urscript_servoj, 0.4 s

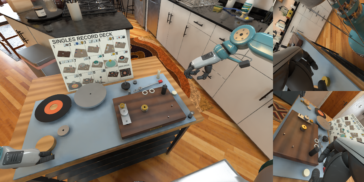R joints 64 77 -57 89 115 -70 -60, 458 -408 172, 0 0 -100, 42 91 0, 10, tips 17 29 106, 18 64 108, 6 43 74. L joints 30 77 -50 116 103 -48 -87, 358 282 43, 26 -4 -97, 18 98 0, 18, tips 17 -24 106, 17 -70 108, 6 -43 74. Torso joints 308. Base. Head -18 49. Camera 143 -24 561, 63 -20 -75, -30 -95 0
servoj([1.1182, 1.3481, -1.0019, 1.5582, 2.0001, -1.2221, -1.0553]) # right
rq_move(229) # right
set_thumb([0.017, 0.029, 0.106]) # right
set_index([0.018, 0.064, 0.108]) # right
set_middle([0.006, 0.043, 0.074]) # right
servoj([0.5273, 1.3374, -0.8753, 2.0179, 1.7892, -0.8348, -1.5131]) # left
rq_move(206) # left
set_thumb([0.017, -0.024, 0.106]) # left
set_index([0.017, -0.070, 0.108]) # left
set_middle([0.006, -0.043, 0.074]) # left
set_torso([0.308])
set_base([0.000, 0.000, 0.0000])
set_head([-0.3098, 0.8478])

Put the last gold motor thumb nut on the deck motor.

servoj([1.1177, 1.3490, -1.0018, 1.5607, 1.9993, -1.2212, -1.0529]) # right
servoj([0.5304, 1.3171, -0.9088, 1.9883, 1.7819, -0.8155, -1.5370]) # left
rq_move(207) # left
set_thumb([0.017, -0.023, 0.107]) # left
set_index([0.017, -0.070, 0.107]) # left
set_middle([0.006, -0.043, 0.073]) # left
